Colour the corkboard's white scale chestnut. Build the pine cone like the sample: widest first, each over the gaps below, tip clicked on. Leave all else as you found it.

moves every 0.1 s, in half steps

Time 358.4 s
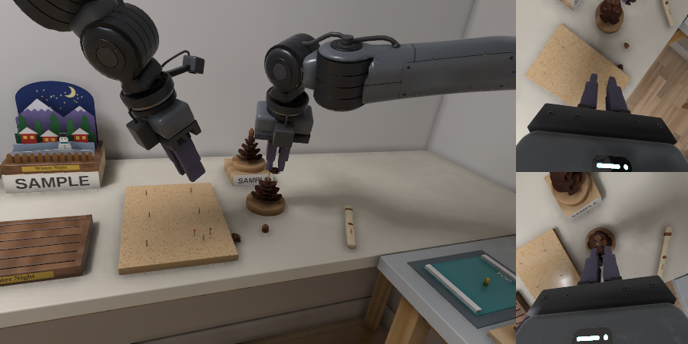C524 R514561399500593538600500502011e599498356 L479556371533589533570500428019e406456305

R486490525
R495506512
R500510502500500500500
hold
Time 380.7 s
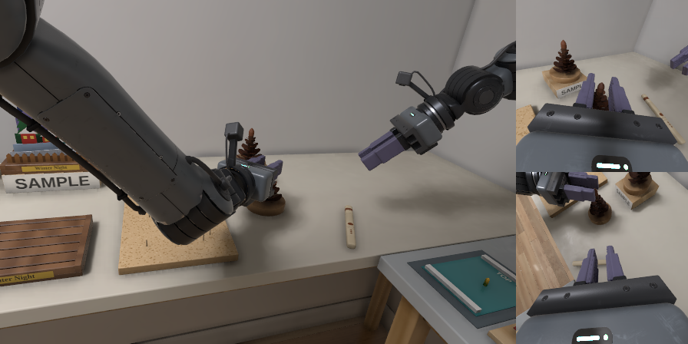C524 R557555399431572507510500599019e644486334 L513563405545509589589500455028e453496306

L500498498
L496494494
L493486487
L490478479
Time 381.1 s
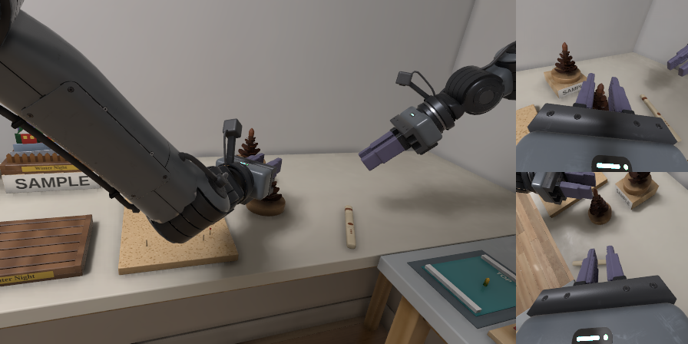C524 R557555399431572507510500599019e644486334 L512561403545509589589500455028e451495305

L486474469
L482474452
L479474438
L477476436
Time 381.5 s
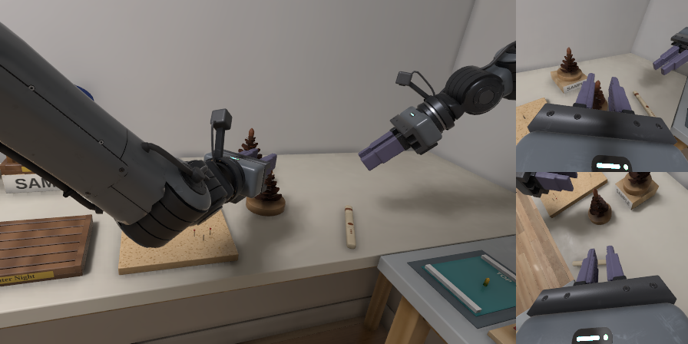C524 R557555399431572507510500599019e644486334 L509556393545509589589500455028e441492298

L481478442
L485484459
L492490475
L497496490
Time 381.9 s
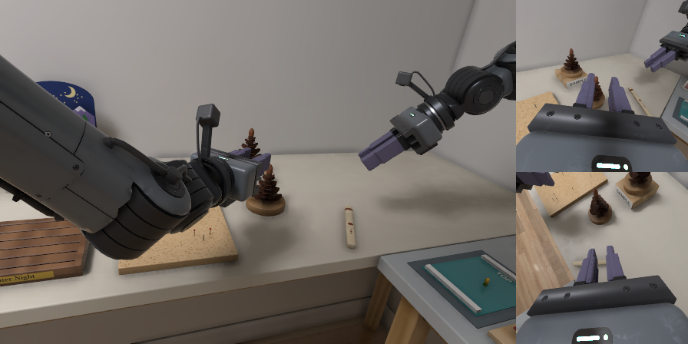C524 R557555399431572507510500599019e644486334 L505552384545509589589500455028e434489291

hold
hold
hold
hold
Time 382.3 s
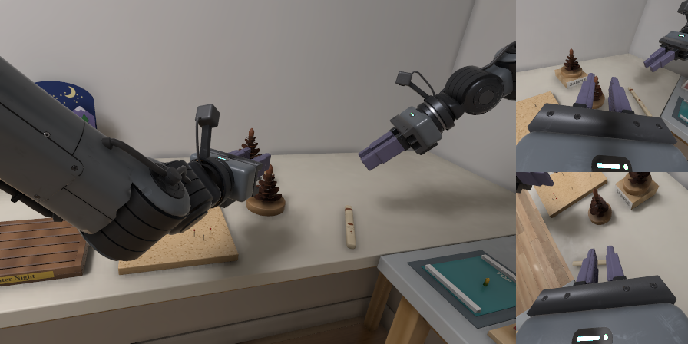C524 R557555399431572507510500599019e644486334 L505552383545509589589500455028e434489291

hold
hold
hold
hold
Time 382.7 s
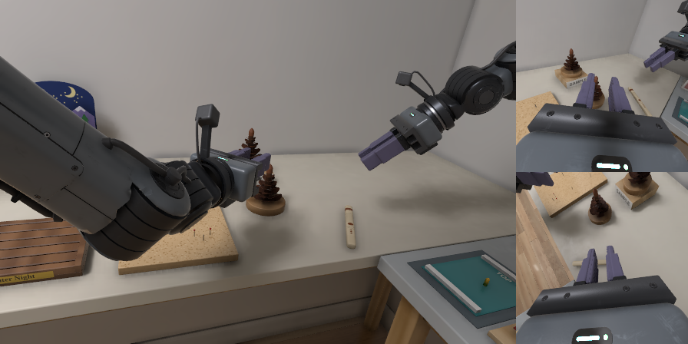C524 R557555399431572507510500599019e644486334 L505552383545509589589500455028e434489291

done
